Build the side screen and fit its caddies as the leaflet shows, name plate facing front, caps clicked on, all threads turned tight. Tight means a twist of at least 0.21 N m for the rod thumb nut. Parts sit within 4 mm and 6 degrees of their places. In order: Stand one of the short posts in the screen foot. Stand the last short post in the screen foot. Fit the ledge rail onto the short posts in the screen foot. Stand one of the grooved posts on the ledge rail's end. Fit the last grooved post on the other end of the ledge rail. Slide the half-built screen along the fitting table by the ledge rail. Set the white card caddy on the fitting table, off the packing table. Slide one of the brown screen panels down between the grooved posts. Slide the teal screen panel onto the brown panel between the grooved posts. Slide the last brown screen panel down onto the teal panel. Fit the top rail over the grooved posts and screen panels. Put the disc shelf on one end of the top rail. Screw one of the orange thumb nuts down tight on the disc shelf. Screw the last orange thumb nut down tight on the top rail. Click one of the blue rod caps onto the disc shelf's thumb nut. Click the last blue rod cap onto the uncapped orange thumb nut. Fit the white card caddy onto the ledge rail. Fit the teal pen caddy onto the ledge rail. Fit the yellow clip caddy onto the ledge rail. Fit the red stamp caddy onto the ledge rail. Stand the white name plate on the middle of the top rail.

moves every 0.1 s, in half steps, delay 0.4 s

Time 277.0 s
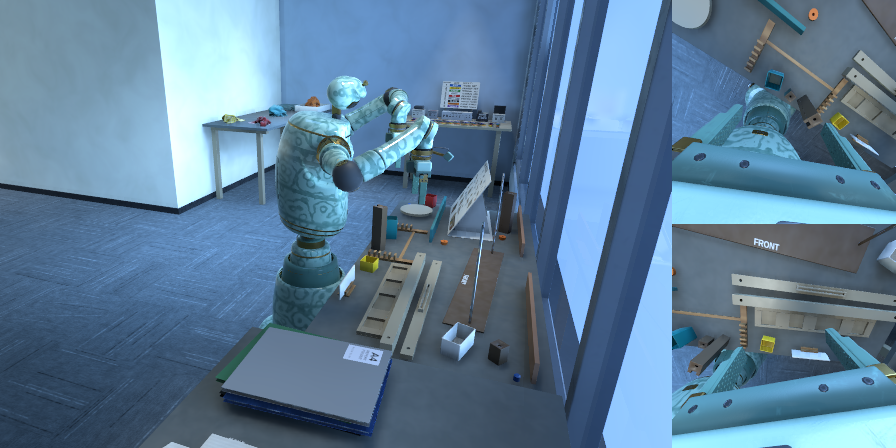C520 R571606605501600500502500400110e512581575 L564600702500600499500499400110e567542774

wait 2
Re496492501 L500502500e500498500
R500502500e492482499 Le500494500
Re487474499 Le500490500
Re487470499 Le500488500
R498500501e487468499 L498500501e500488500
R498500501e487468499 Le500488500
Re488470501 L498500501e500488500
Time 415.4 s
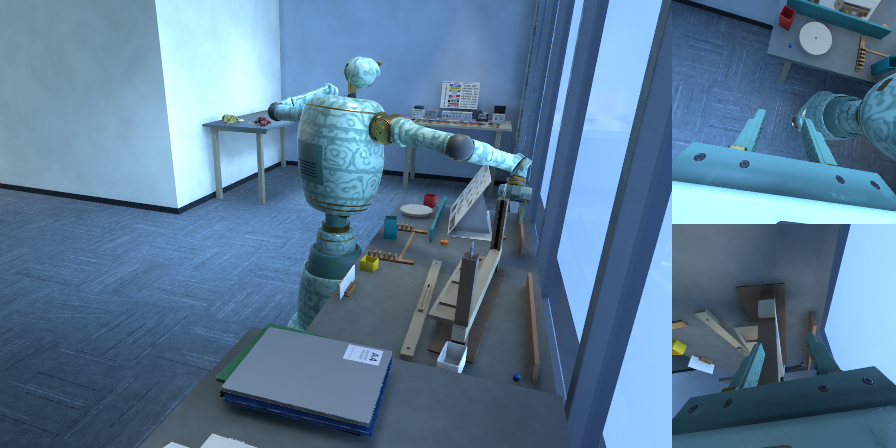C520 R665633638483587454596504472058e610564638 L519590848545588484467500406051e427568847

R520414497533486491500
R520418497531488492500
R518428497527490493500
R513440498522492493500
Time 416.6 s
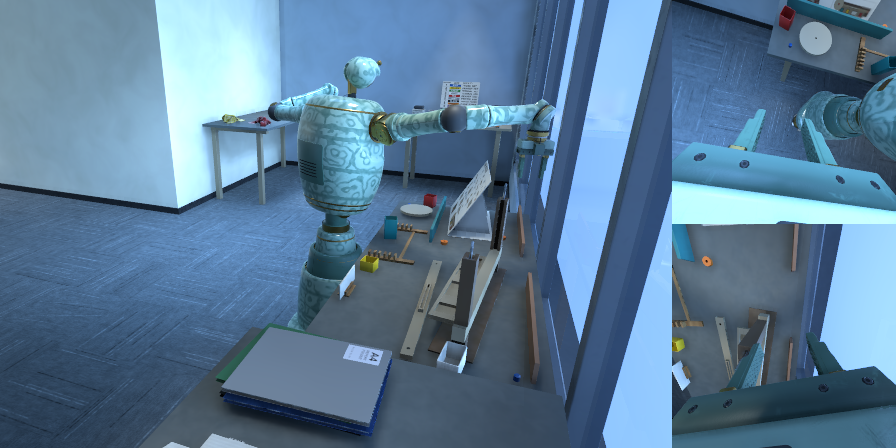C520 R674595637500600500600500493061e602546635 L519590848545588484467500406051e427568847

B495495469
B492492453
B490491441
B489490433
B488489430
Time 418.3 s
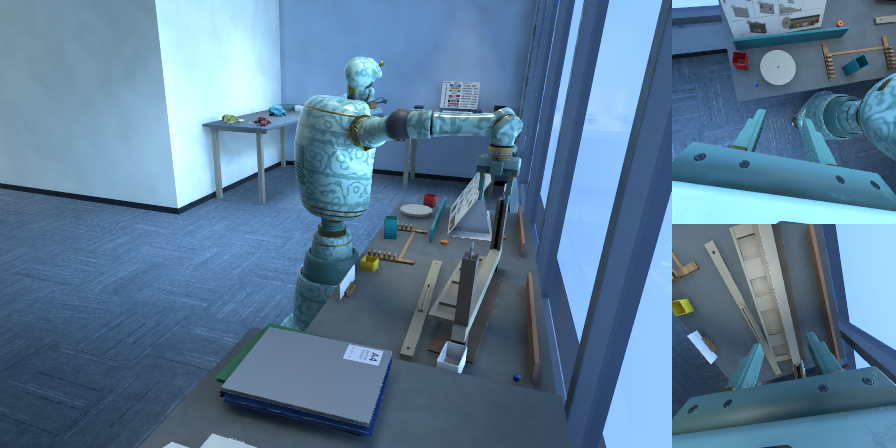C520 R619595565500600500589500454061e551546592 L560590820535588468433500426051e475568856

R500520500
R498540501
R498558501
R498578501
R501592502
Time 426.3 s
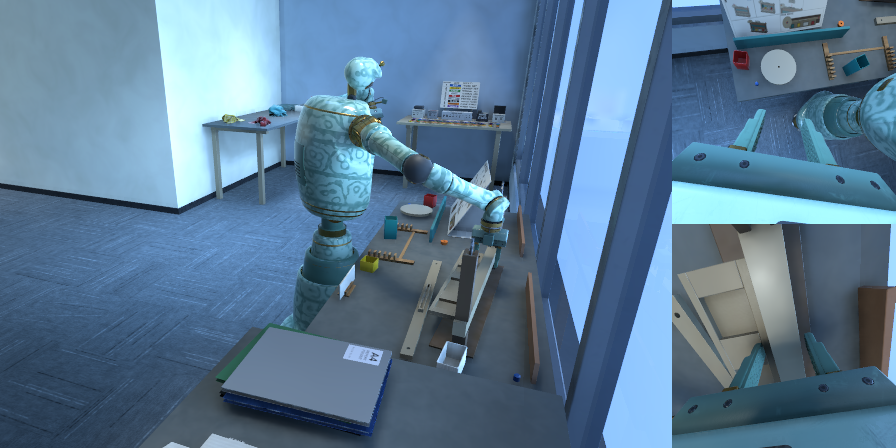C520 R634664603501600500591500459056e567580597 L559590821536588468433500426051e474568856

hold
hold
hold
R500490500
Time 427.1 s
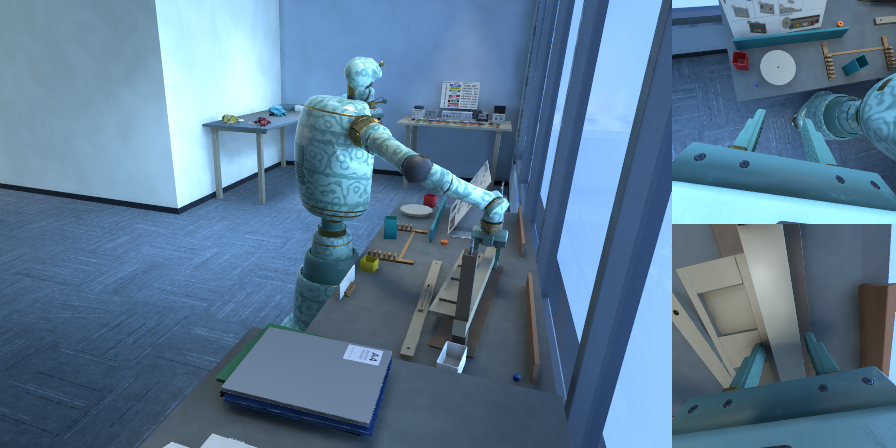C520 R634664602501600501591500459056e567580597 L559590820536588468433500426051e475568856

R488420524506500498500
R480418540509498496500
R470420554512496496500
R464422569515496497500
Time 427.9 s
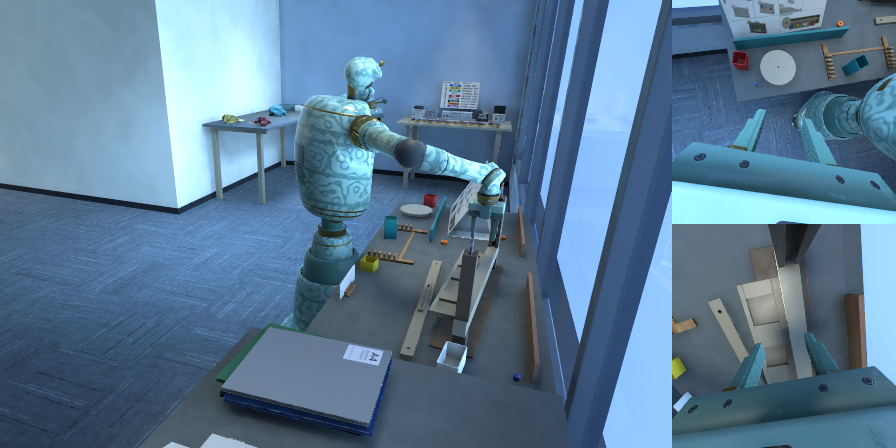C520 R630640610504600506592499460056e559565592 L559590820536588468433500426051e475568856

R457424583519494496500
R456424582519494496500
R459422582521494495500
R459422582521496495500
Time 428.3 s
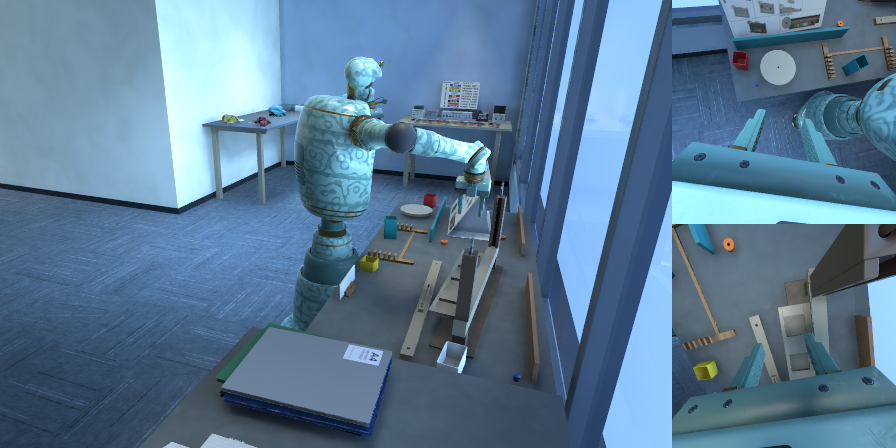C520 R621623627508598519593499462056e551554590 L559590820535588468433500426051e475568856

R457424581521496495500
R462434573518496494500
R468444561515496497500
R479458543510496497500
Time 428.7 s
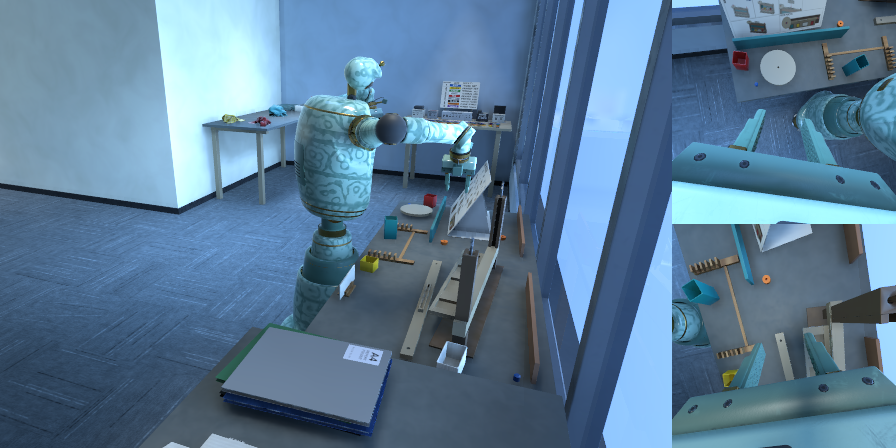C520 R610605646512594533594500467056e542547590 L559590820535588468433500426051e475568856

R487474527509498499500
R493486515
hold
hold
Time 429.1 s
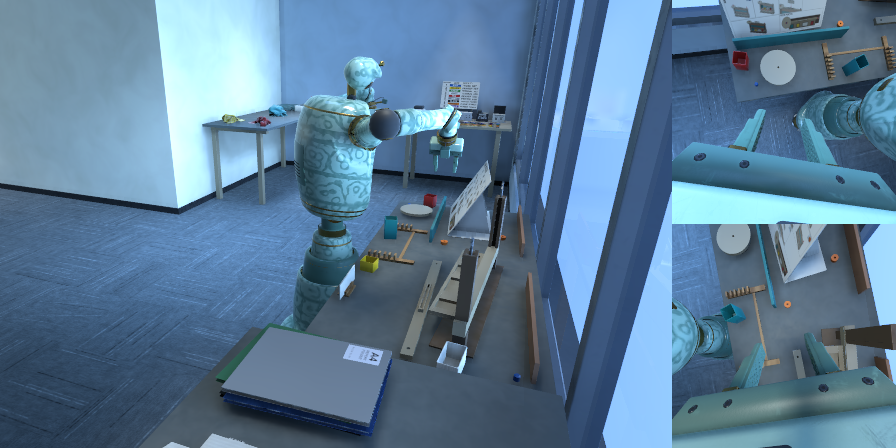C520 R603592659514589543595500469056e539545590 L559590820536588468433500426051e475568856

hold
hold
B500500499
B499497495
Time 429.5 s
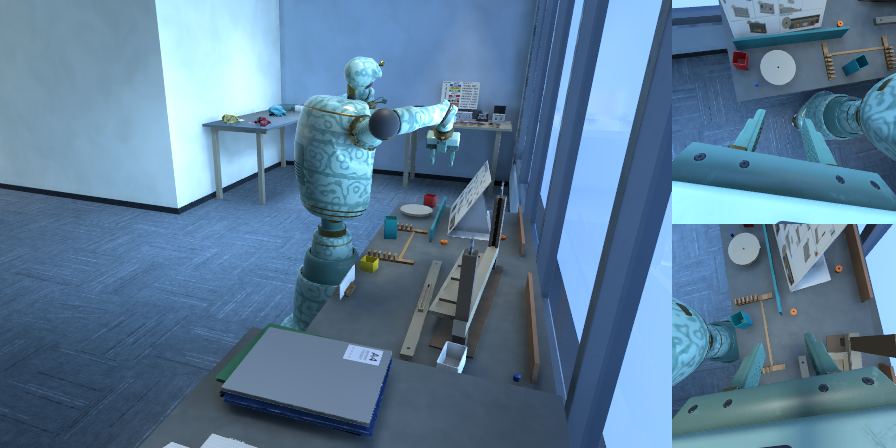C520 R601590662515588546595500469056e539545590 L559590820536588468433500426051e475568856

B497491487
B495485478
B493480469
B490474461
R499500498 B488469453
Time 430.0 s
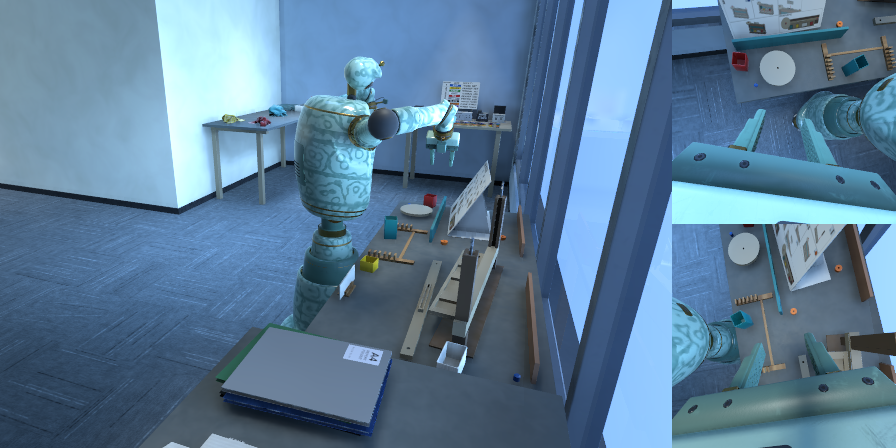C520 R600590659515588545595500468056e536545588 L561591818535588467431500427051e477568854

B486465446
B485461440
B483458435
B482455431
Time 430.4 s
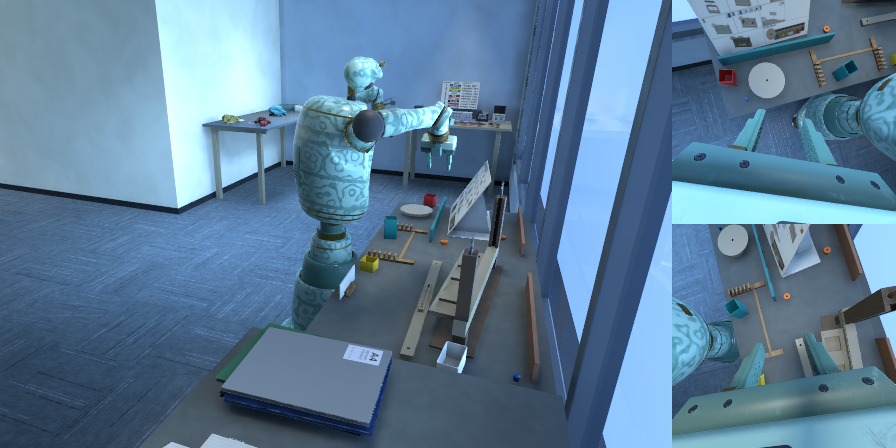C520 R593590641519588544591500459056e526545578 L569590803532588464425500434051e486568848

B481454429
B481453428
B481453428
B482454430
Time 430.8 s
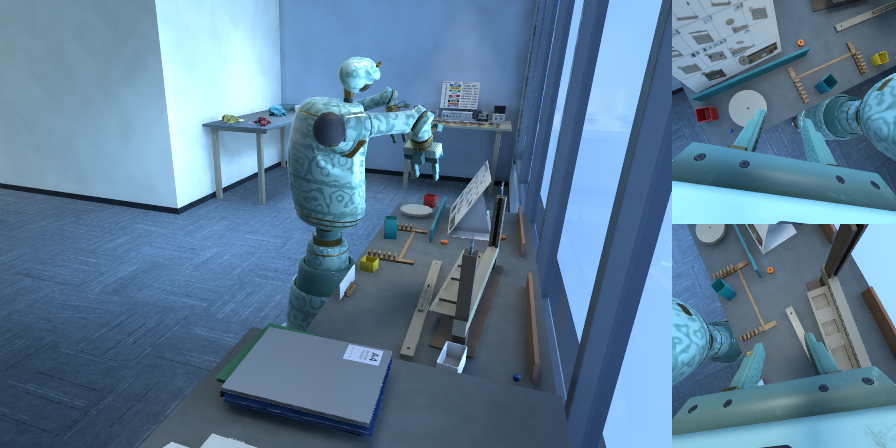C520 R575590607527588540582500443056e498545559 L580590771525588459414500449051e506568832

B482456433
B483459436
B485462441
B487466448
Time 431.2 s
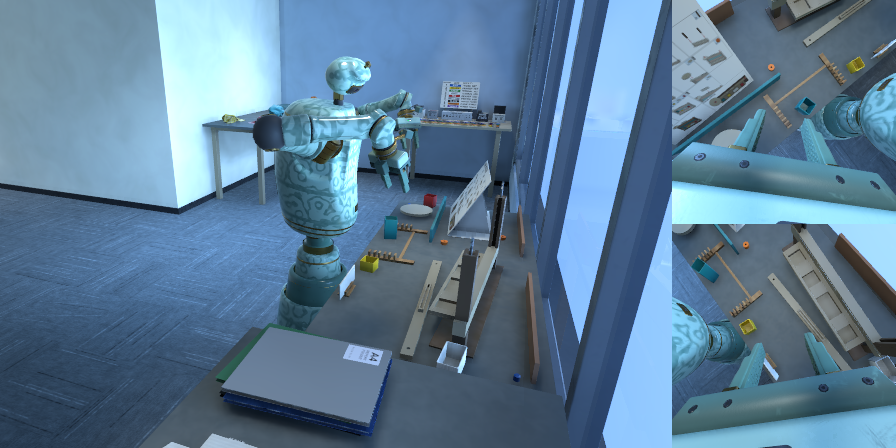C520 R542590569536588532567500426056e451545539 L585590727514588454405500470051e530568801

B489470455
B491475463
B493481471
B495487480
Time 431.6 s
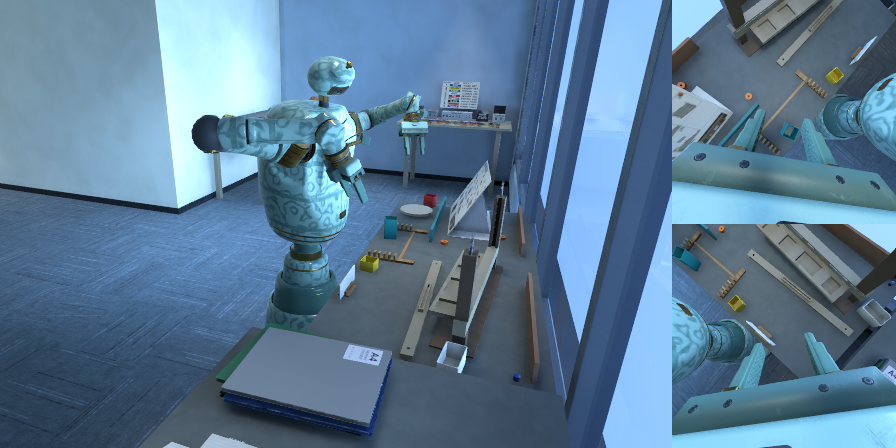C520 R512590547541588526553500415056e418545533 L583590695506588452401500487051e541568777

B497493490
B500496494
B504493489
B508486478
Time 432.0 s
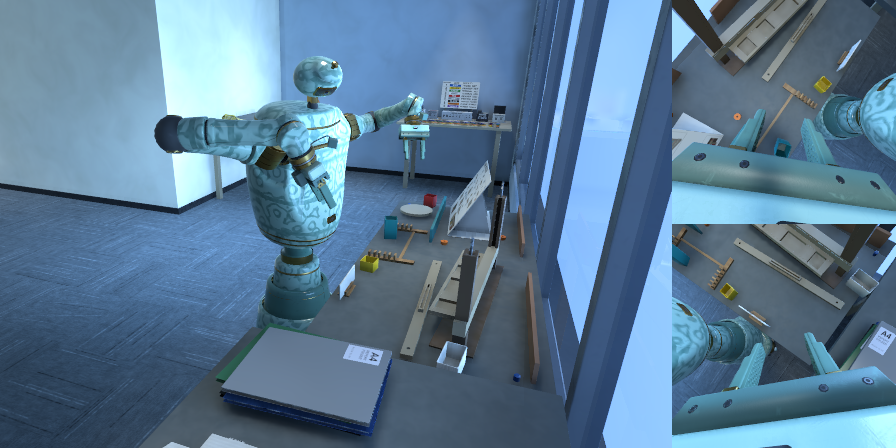C520 R496590538543588522545500411056e401545532 L579590679502588452400500496051e545568765

B511479466
B513472455
B516465445
B518460437
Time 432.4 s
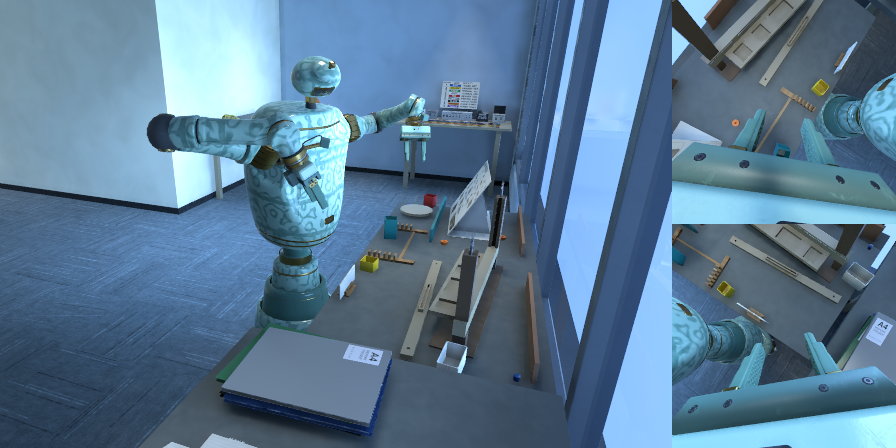C520 R493590536543588520542500409056e398545532 L580590674501588452400500499051e547568761

B520455430
B521451425
B522449421
B523448419
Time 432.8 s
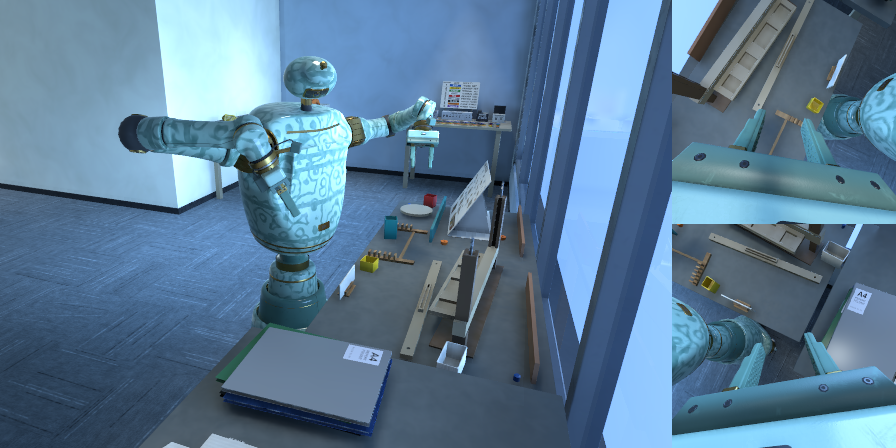C520 R471590516546588513527500404056e376545528 L580590638492588452401500515051e562568728

B523448419
B522449422
B521451425
B519455430
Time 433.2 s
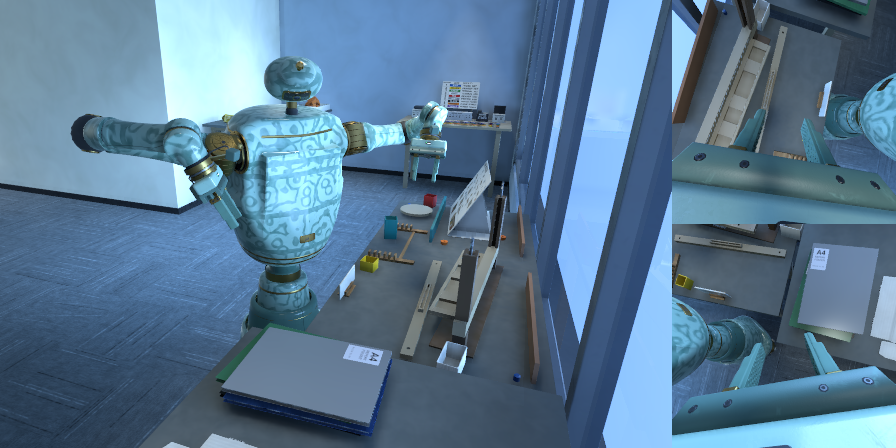C520 R441590497548588504507500400056e354545528 L572590596483588455406500535051e572568694

B518460437
B516465446
B513471456
B510478466
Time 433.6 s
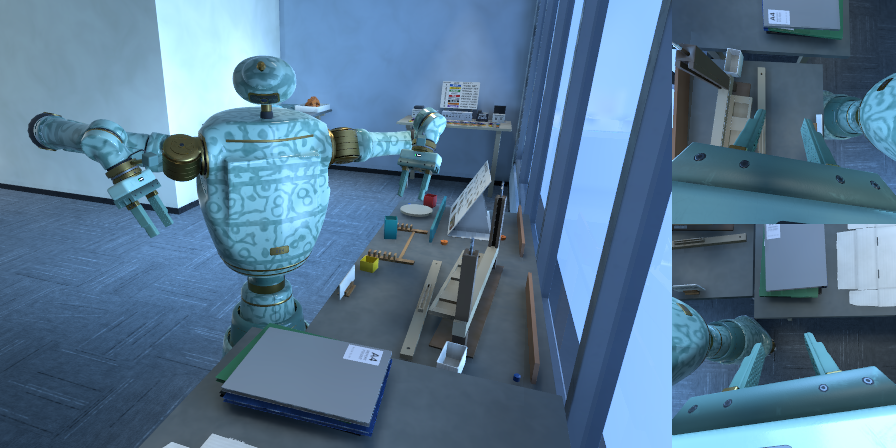C520 R403590484548588493485500401056e325545534 L553590551473588460417500555051e575568646

B507486477
B504494489
hold
hold
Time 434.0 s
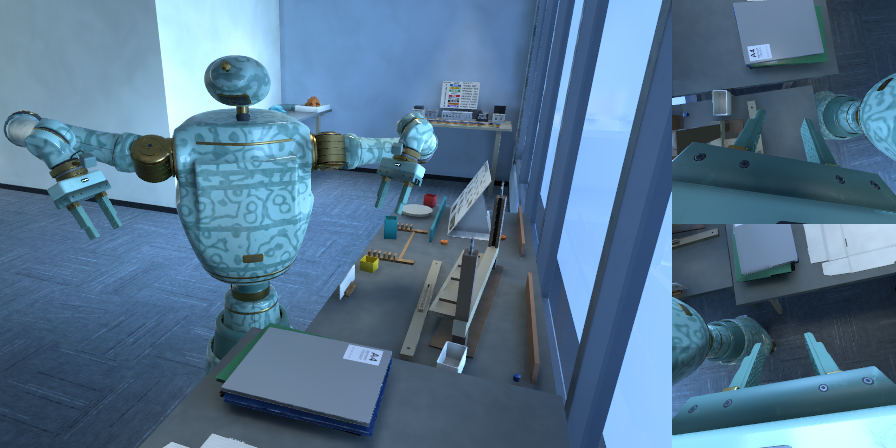C520 R376590481546588486470500405056e306545543 L535590524468588465426500567051e570568612

hold
hold
hold
hold
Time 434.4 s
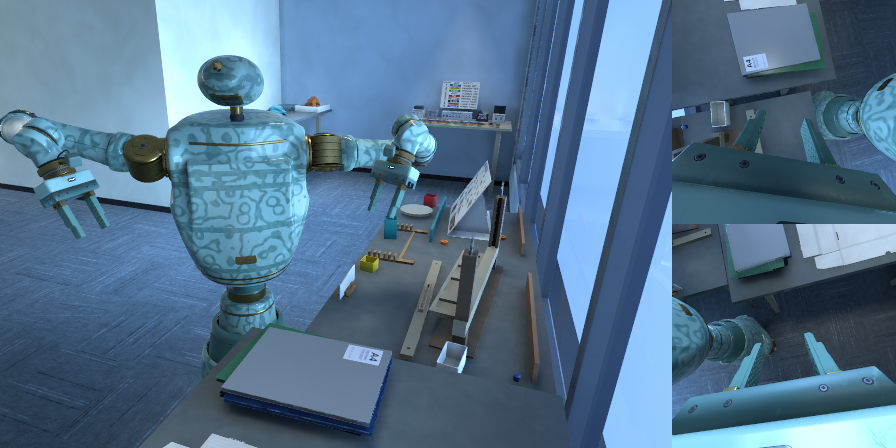C520 R372590481545588484467500406056e301545545 L531590519467588465428500569051e569568603

hold
hold
hold
L503506498503500498496
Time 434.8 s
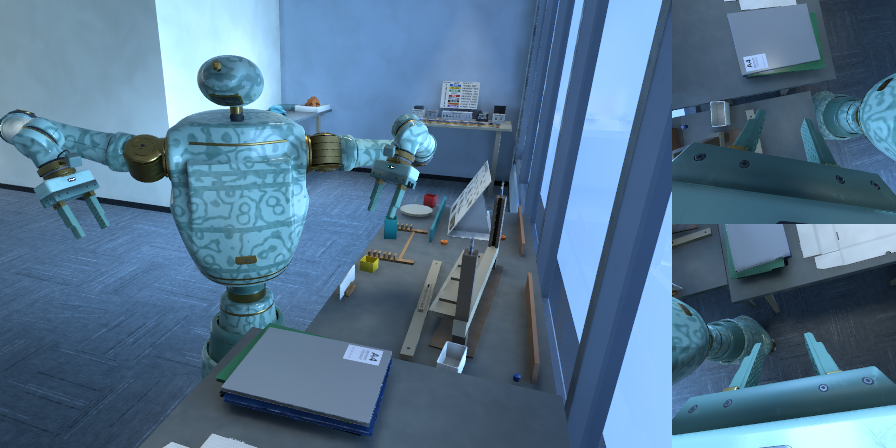C520 R372590481545588484467500406056e301545545 L531590519467588465428500569051e569568603

L509514496505500494491
L519526491511502487500
L525536487514504482495
L533548481518504477500
L539556479523504473496
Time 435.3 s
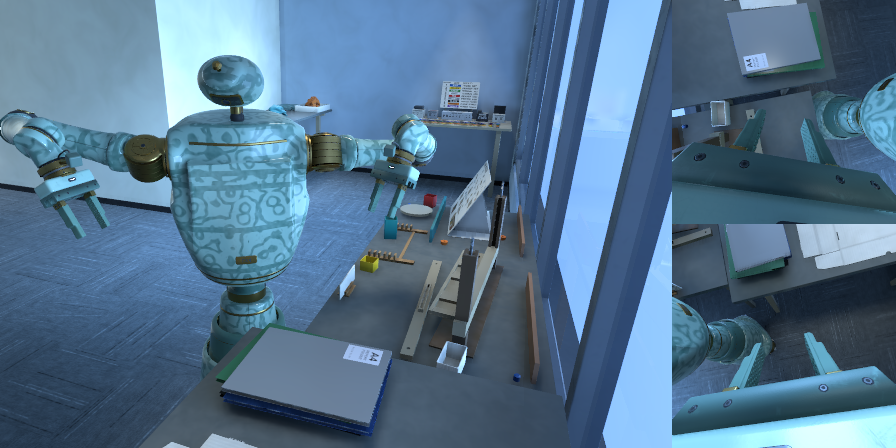C520 R372590481545588484467500406056e301545545 L532591519468589466428500569041e569567602

L541558478523504471500
L542558476525504469495
L543558478525504469500
L543558478525504469495
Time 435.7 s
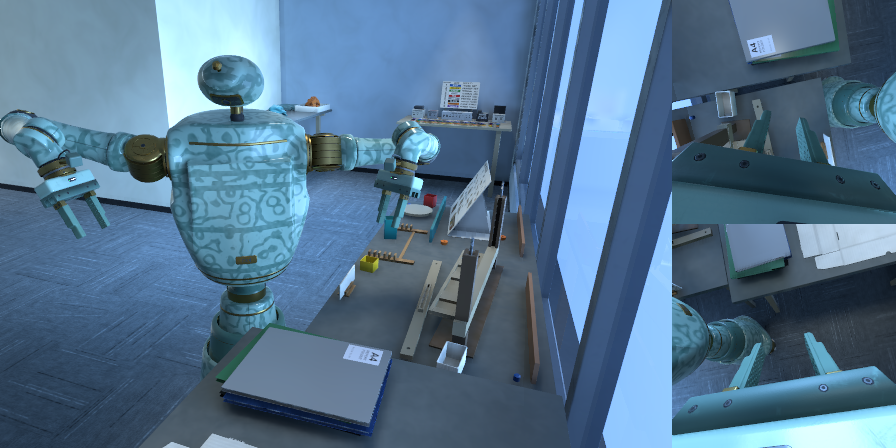C520 R372590481545588484467500406056e301545545 L538600515480595478430502571032e572564593

L542558476522504469500
L542556476522504469495
L542554476525504469500e493498426
L542554476525504469496
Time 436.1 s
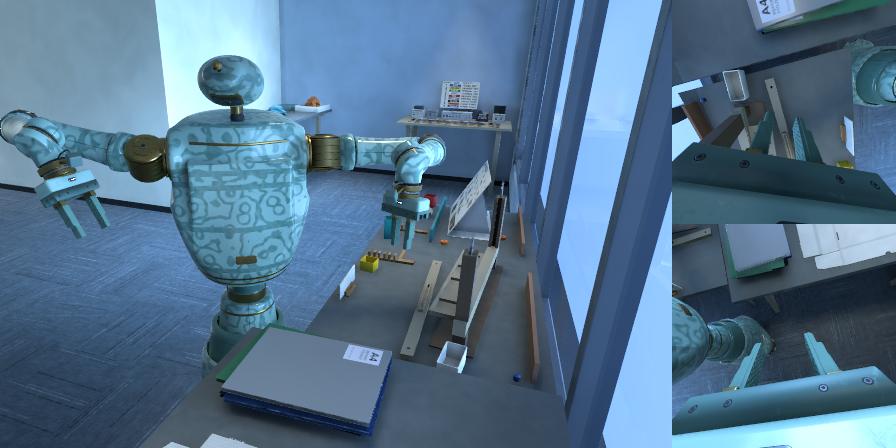C520 R372590481545588484467500406056e301545545 L547612511500600496432503574022e573562578

L544552475522504469500
L542554476522504469496
L542552476523504471500
L541552475525506469500
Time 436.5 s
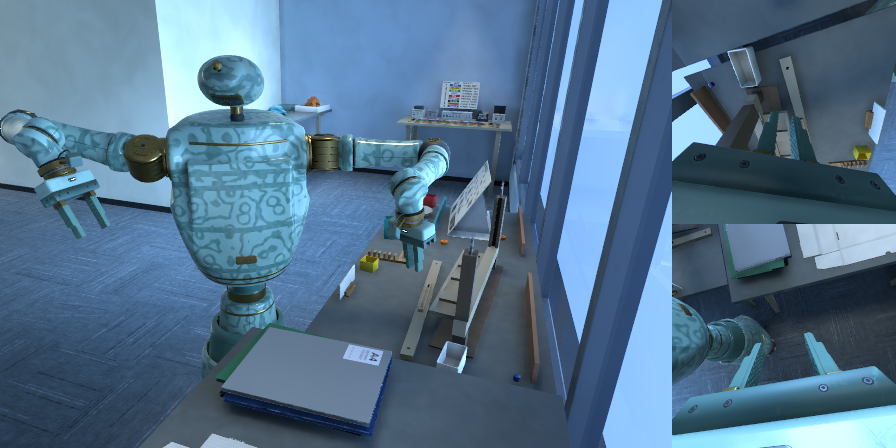C520 R372590481545588484467500406056e301545545 L556625505521597514435503576013e571563562

L541552475523506471500
L541550475522506469491
L541548475522504469500
L538548474523504471500
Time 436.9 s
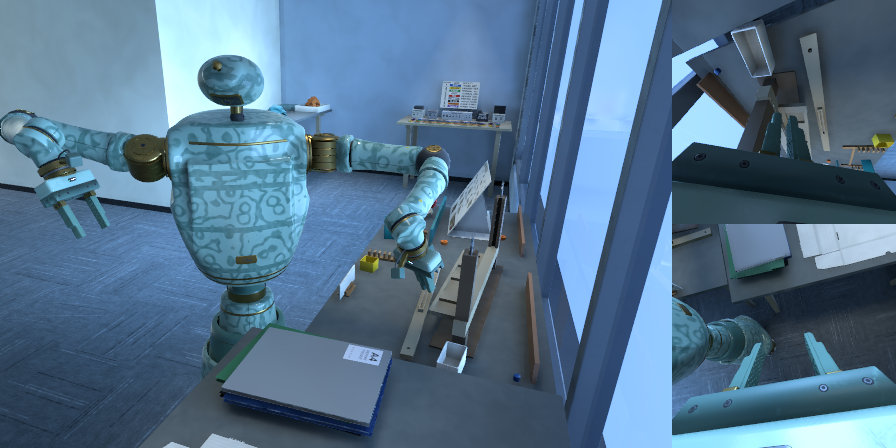C520 R372590481545588484467500406056e301545545 L564635501539588528437503578009e568566550

L535544477521504475500
L527536480516504478500
L521524487511504485500
L512512493506504491500
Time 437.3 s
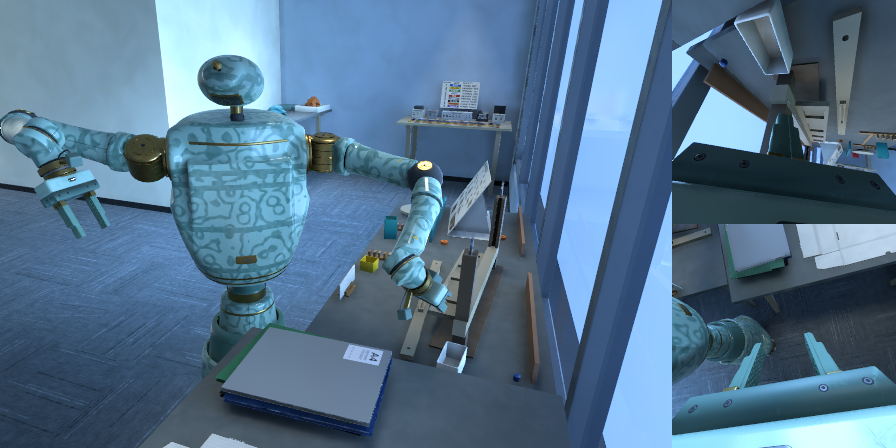C520 R372590481545588484467500406056e301545545 L572646496557571541440502580000e560573534

L505506496
L502502499
hold
hold
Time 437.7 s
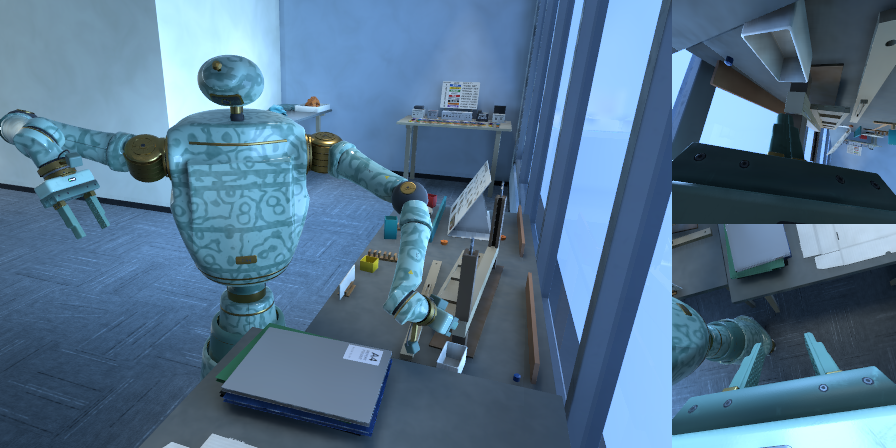C520 R372590481545588484467500406056e301545545 L579654491568555549442500582000e549584524

L502506503
L506514508
L512526516
L517536523
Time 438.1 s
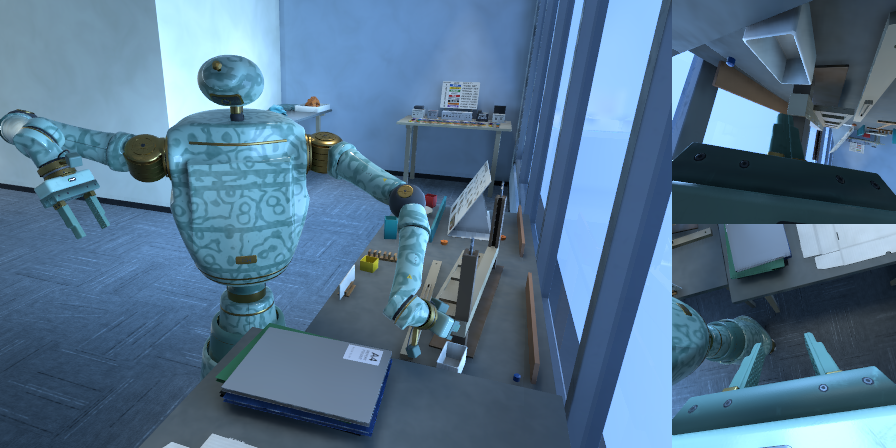C520 R372590481545588484467500406056e301545545 L579654491569554548443500582000e549584524

L516538525
L513534525498498501500
L511522522
L510512517
